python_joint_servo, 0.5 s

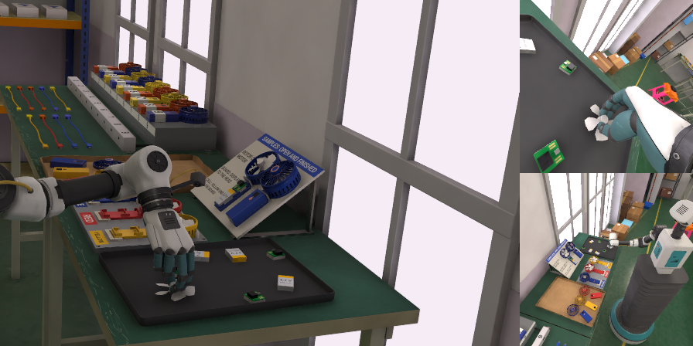R joints -3 36 96 0 -98 99, 331 -536 34, 0 0 -100, -15 -99 0, 11, tips 16 34 124, 24 59 125, 6 61 125, -10 40 63, -21 40 56. Torso joints 454. Base. Camera -484 -1575 645, 67 69 -28, 73 -67 9
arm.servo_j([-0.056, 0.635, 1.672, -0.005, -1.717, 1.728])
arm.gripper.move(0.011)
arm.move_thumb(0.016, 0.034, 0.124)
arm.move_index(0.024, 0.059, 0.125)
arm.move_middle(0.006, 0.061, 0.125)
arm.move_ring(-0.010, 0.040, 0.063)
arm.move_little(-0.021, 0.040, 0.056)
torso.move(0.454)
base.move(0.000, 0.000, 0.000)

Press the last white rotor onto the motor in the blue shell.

arm.servo_j([-0.091, 0.590, 1.891, -0.046, -1.636, 1.367])
arm.gripper.move(0.000)
arm.move_thumb(0.016, 0.044, 0.121)
arm.move_index(0.023, 0.053, 0.123)
arm.move_middle(0.005, 0.055, 0.122)
arm.move_ring(-0.010, 0.041, 0.057)
arm.move_little(-0.021, 0.041, 0.052)
